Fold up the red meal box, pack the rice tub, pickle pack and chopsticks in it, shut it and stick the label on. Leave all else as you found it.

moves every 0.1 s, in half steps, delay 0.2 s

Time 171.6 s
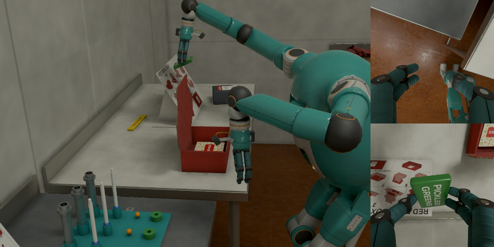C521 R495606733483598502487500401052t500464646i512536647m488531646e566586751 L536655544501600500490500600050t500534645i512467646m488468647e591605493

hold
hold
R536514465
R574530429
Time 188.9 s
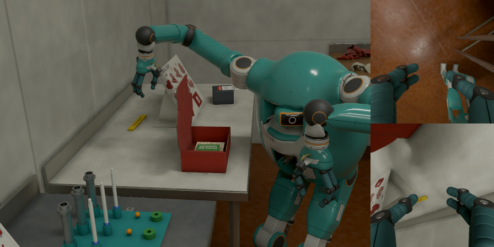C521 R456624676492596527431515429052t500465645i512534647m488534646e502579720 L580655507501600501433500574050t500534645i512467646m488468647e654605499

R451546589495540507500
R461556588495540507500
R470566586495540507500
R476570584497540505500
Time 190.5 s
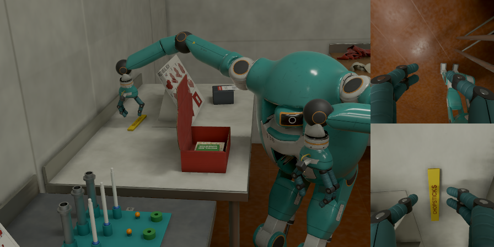C521 R431669739504598518402500522052t500465645i512534647m488534646e498586719 L580655507501600501433500574050t500534645i512467646m488468647e654605499

R495564507500504500500
R494566505
R497550503
R500528500500500500500
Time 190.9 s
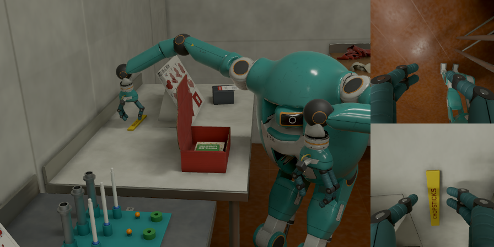C521 R430676739504598518403500523052t500465645i512534647m488534646e495590718 L580655507501600501433500574050t500534645i512467646m488468647e654605499

R501510502
hold
hold
hold
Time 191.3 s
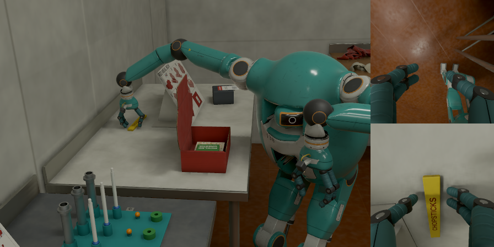C521 R430683740504598518403500524052t500465645i512534647m488534646e493593716 L580655507501600501433500574050t500534645i512467646m488468647e654605499

hold
R500502500
R500504500
R500504500
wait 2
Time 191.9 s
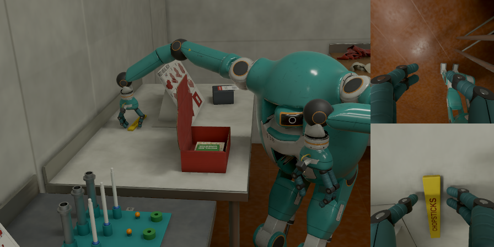C521 R430683740504598518403500524052t500465645i512534647m488534646e493593716 L580655507501600501433500574050t500534645i512467646m488468647e654605499

hold
R500502500
R500504500
hold
R500504500
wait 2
R500500500t500504500i500496500m500496500
R502502499t500512500i500488500m500488500
Rt500512500
Rt500512500i500488500m500488500
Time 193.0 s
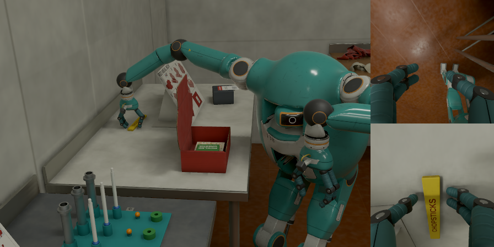C521 R430684740504598518403500524051t500465645i512533646m488534646e493594716 L580655507501600501433500574050t500534645i512467646m488468647e654605499

Rt500502500i500499500m500499500
Rt500504499i500497500m500497500
Rt500506498i500496499m500496499
Rt500507498i500495499m500495499
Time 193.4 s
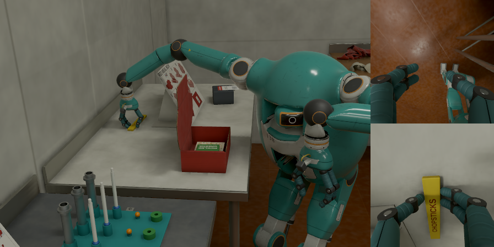C521 R430684740504598518403500524028t500477646i512522646m488522647e493594716 L580655507501600501433500574050t500534645i512467646m488468647e654605499

Ri500495499m500495499
Ri500494499
hold
hold
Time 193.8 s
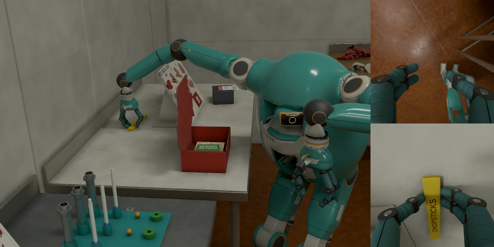C521 R430684740504598518403500524026t500479645i512522646m488521647e493594716 L580655507501600501433500574050t500534645i512467646m488468647e654605499

R500466500i500495499
R500430500
R499414496
R501416486501500502500t500504499i500496499m500497499
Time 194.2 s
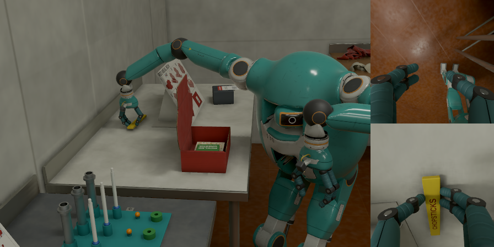C521 R430679740504598518403500523024t500480645i512521646m488520646e493592716 L580655507501600501433500574050t500534645i512467646m488468647e654605499

R502412467502496506500t500503500
R505428462502494509500t500497502i500502501m500501501
R504464479t500500501i500500501m500499501
Rt500497501i500503501m500503501
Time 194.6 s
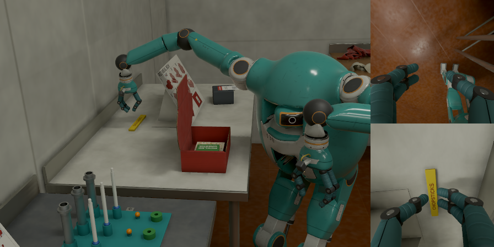C521 R430660735500598520402496522014t500485644i512516645m488516645e500583720 L580655507501600501433500574050t500534645i512467646m488468647e654605499

Rt500502500i500499500m500499500
R500506503t500492501i500506501m500507501
R502520506t500484500i500514500m500514500
R502536509500498497500
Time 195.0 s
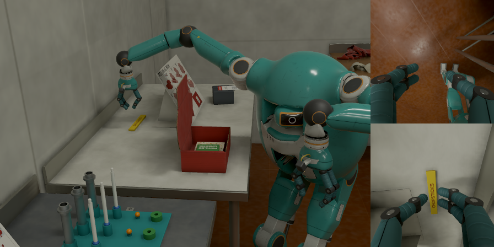C521 R430658733499598520402495521017t500483645i512518646m488518646e502581721 L580655507501600501433500574050t500534645i512467646m488468647e654605499

R499544511499498496500t500489500i500510500m500510500
R499544511
R500542510499498498500
R502542512499498496500
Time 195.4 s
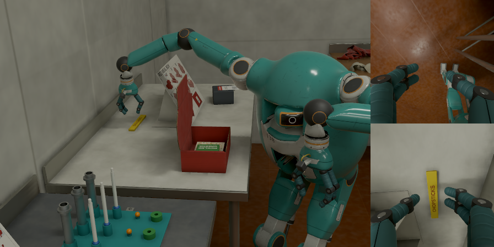C521 R431665735501598519402497520046t500468645i512531646m488531647e500583720 L580655507501600501433500574050t500534645i512467646m488468647e654605499

R500544510
R499540508500498497500
R499520506
R501504502500500500500
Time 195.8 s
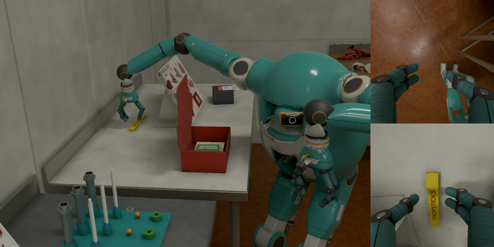C521 R431675738503598519402500519048t500467645i512531647m488532647e497587718 L580655507501600501433500574050t500534645i512467646m488468647e654605499

hold
hold
R500508500t500498500i500503500m500502500
R500528500
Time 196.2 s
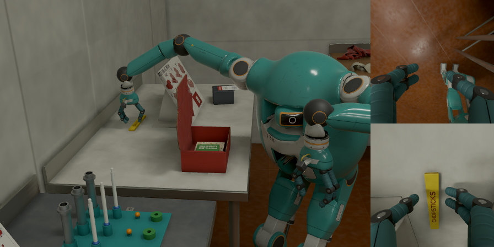C521 R431676738503598519402500519048t500467645i512531647m488532647e496589718 L580655507501600501433500574050t500534645i512467646m488468647e654605499

R500542500i500502500m500502500
R500530500
R500510500
hold
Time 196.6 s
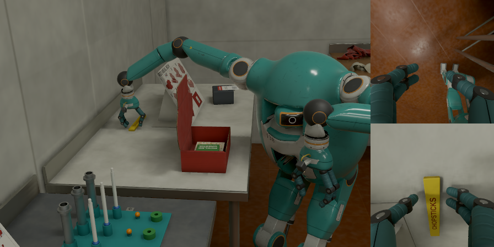C521 R431681738504598519402500519051t500465645i512534646m488533647e494591717 L580655507501600501433500574050t500534645i512467646m488468647e654605499

hold
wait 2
R500502500
hold
R500504500
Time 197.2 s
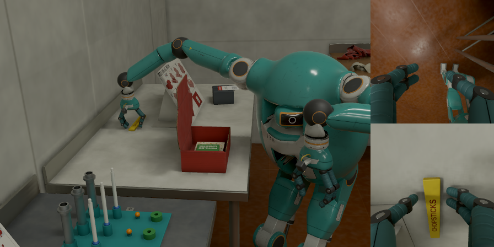C521 R431683738503598519402500519051t500465645i512534646m488533647e494592717 L580655507501600501433500574050t500534645i512467646m488468647e654605499

hold
R500502500
hold
hold
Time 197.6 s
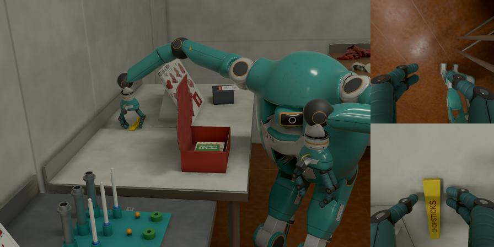C521 R431683738503598519402500519051t500465645i512534646m488533647e494592717 L580655507501600501433500574050t500534645i512467646m488468647e654605499

hold
R500502500
hold
R500504500
Ri500501500
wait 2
R500500500t500506500i500495501m500494500
Rt500512500i500489501m500488500
Rt500512500m500488500
Rt500512500i500488500m500488500
Rt500502499i500498499m500498499
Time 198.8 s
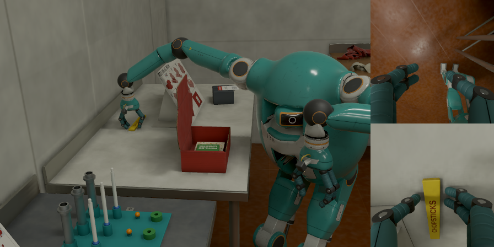C521 R431683738503598519402499519038t500472646i512529647m488527647e494592717 L580655507501600501433500574050t500534645i512467646m488468647e654605499

Rt500505499i500495499m500496499
R500502497t500505498m500496498
R495502478
R491500458
R491500448
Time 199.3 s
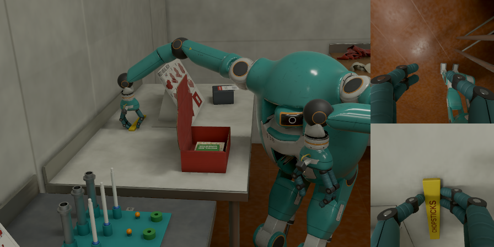C521 R431684738503598519402500519027t500478645i512523646m488521646e494592717 L580655507501600501433500574050t500534645i512467646m488468647e654605499

R491500448
R491500448
R491500448
R490500446
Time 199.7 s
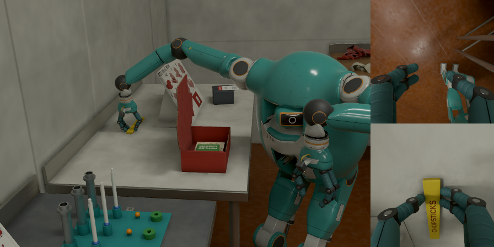C521 R429683728503598519402500519025t500479645i512522647m488520646e493592716 L580655507501600501433500574050t500534645i512467646m488468647e654605499

R491500448
R492500449
R491500451i500496499m500497500
R494500471
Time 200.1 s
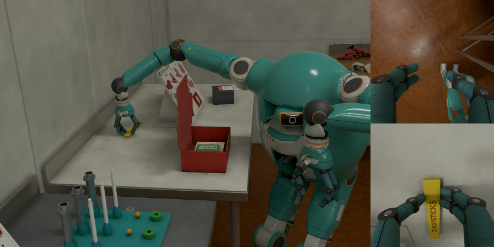C521 R427683716503598519402500519025t500479645i512522647m488520646e491594714 L580655507501600501433500574050t500534645i512467646m488468647e654605499

hold
hold
R500500500i500497499m500498500
Rt500501500i500499500m500499500
Rt500499500i500501500m500501500
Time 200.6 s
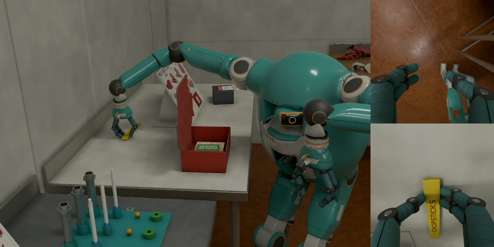C521 R426683710503598519402500519024t500480645i512522647m488519646e490595712 L580655507501600501433500574050t500534645i512467646m488468647e654605499

Rt500497500i500502500m500502500
Rt500496500i500504500m500504500
Rt500495500i500505500m500505500
Rt500494500i500505500m500507500
Rt500495500i500504500m500506500
hold
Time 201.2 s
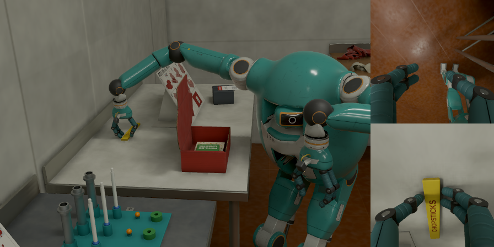C521 R426683710503598519402500519033t500475645i512526647m488523646e490595712 L580655507501600501433500574050t500534645i512467646m488468647e654605499

Rt500497501i500502500m500503500
Rm500502500
R502500509497500500500
R506502526491500502500t500499500
R509502542485500504500
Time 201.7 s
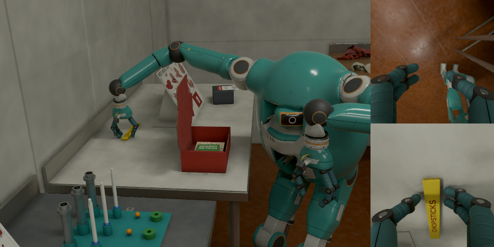C521 R426683710503598519402500519042t500470646i512529647m488529646e490595712 L580655507501600501433500574050t500534645i512467646m488468647e654605499

R512500550483500504500
R512502550483500504500
R509502549484500505500
R506500542487500506500
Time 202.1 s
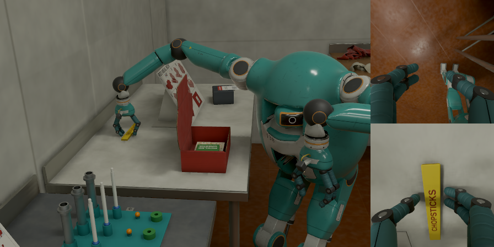C521 R427684717502600510402500519044t500469646i512530647m488530646e493592715 L580655507501600501433500574050t500534645i512467646m488468647e654605499

R505500522
hold
hold
hold
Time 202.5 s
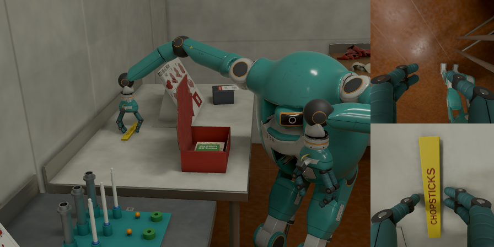C521 R429684725498600500402498519044t500469646i512530647m488530646e495590717 L580655507501600501433500574050t500534645i512467646m488468647e654605499

hold
R500502500
hold
R500502500
hold
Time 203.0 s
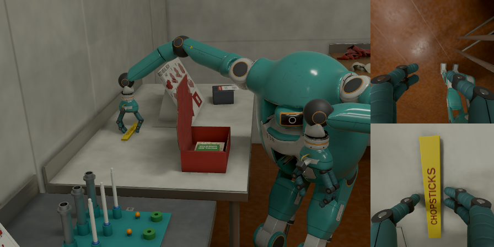C521 R429684725498600501402498518044t500469646i512530647m488530646e495590717 L580655507501600501433500574050t500534645i512467646m488468647e654605499

hold
hold
R500502500
hold
R500504500
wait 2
R500502500t500507500i500493500m500494500
Rt500512500i500488500m500488500
Rt500512500i500488500
Rt500502500i500498500m500499500
Rt500504499i500497499m500498499
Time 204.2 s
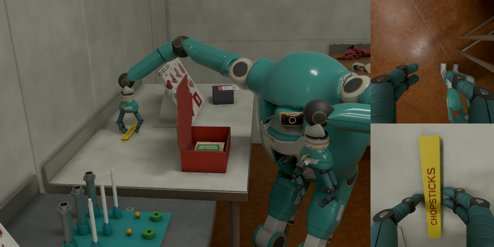C521 R429684725498600501402498519035t500473646i512525647m488525647e495591717 L580655507501600501433500574050t500534645i512467646m488468647e654605499

Rt500507497i500495498m500495498
hold
Rt500508498i500494499
Ri500494498
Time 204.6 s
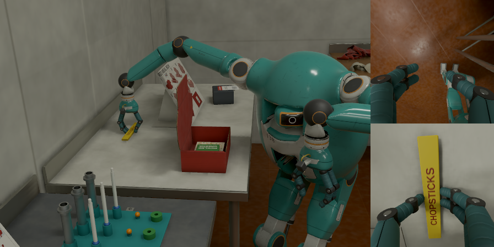C521 R429684725498600501402498518026t500478645i512521647m488521646e495591717 L580655507501600501433500574050t500534645i512467646m488468647e654605499

hold
R500500500m500494499
R500492500
R499482498
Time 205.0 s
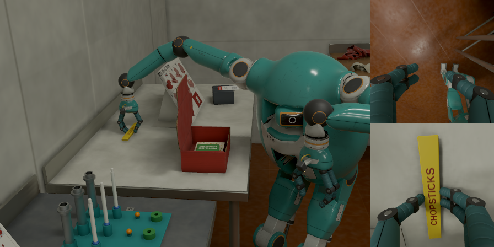C521 R429684725498600501402498518026t500478645i512521646m488521646e495591717 L580655507501600501433500574050t500534645i512467646m488468647e654605499

R498464494
R497450487
R496442483
R497444484
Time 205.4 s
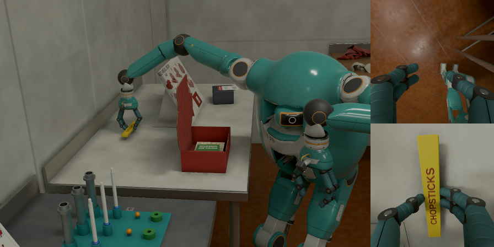C521 R429680725498600501402498518026t500478645i512521646m488521647e496589718 L580655507501600501433500574050t500534645i512467646m488468647e654605499

R497466490
hold
R500500500
hold
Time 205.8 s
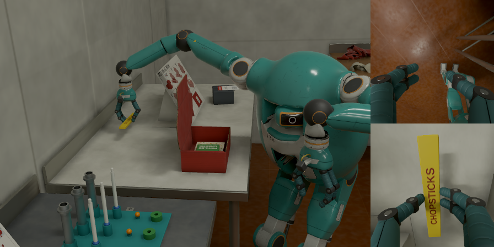C521 R428669721498600501402498519026t500478645i512521646m488521647e498584719 L580655507501600501433500574050t500534645i512467646m488468647e654605499

hold
hold
R500464500
R500426500
R502408499498500501500
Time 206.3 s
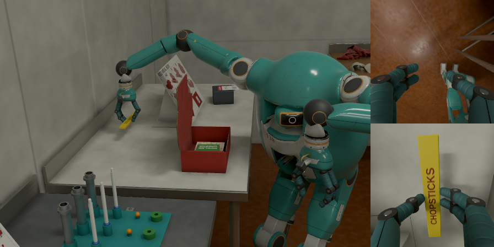C521 R428669721499600501402499518026t500478645i512521646m488521647e498584719 L580655507501600501433500574050t500534645i512467646m488468647e654605499

R505406493500498503500
R514398489503492510500
R525392477505488519500
R533396455508486522500
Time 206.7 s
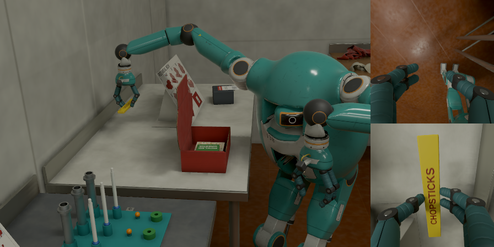C521 R429648721496600501402496517026t500478645i512521646m488521647e503579721 L580655507501600501433500574050t500534645i512467646m488468647e654605499

R536404437506486521500
R537410428506486521500
R536412424508486519500e555470507
R538414423508486519500e538498518
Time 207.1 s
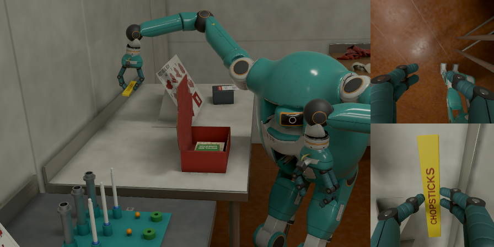C521 R436626710479598505402479506026t500478645i512521646m488521647e518566724 L580655507501600501433500574050t500534645i512467646m488468647e654605499

R536420430508486519500e520520525
R521450457504492512500e504520517
R506484485
hold
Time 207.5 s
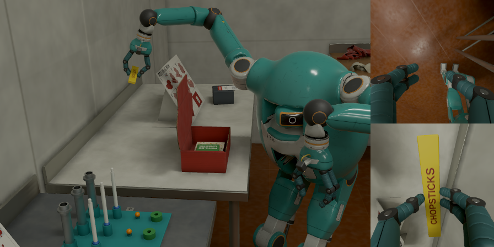C521 R444608695464593508407464495026t500478645i512521646m488521647e528564727 L580655507501600501433500574050t500534645i512467646m488468647e654605499

hold
hold
B499501495
B497502486
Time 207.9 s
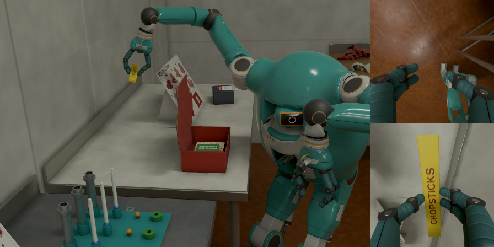C521 R444608694464593508407465495026t500478645i512521646m488521647e527565728 L580655507501600501433500574050t500534645i512467646m488468647e654605499

B495504475
B493505465
B491507455
B489508447
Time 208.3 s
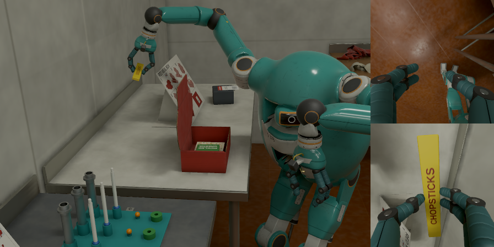C521 R449608703465593510406465500026t500478645i512521646m488521647e532565731 L575655509501600501437500578050t500534645i512467646m488468647e650605498

B488509440
B487510434
Ri500495499m500494498 B486511429
B485512425
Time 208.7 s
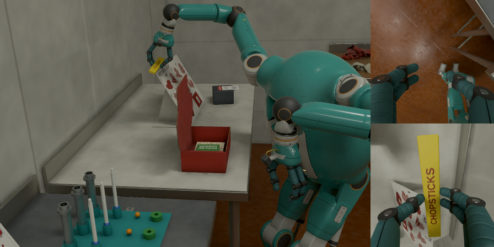C521 R470608729467593516408465516026t500478645i512521646m488521647e554565742 L560655516501600501451500587050t500534645i512467646m488468647e634605493

B484513422
B484513421
B484512421
B485512422
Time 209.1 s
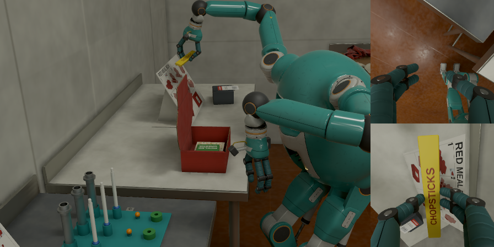C521 R504608758471593523414465536026t500478645i512521646m488521646e589565751 L543655530501600500472500596050t500534645i512467646m488468647e609605491

B485512425
B486511430
B487510436
R500500500502500499500 B489509442
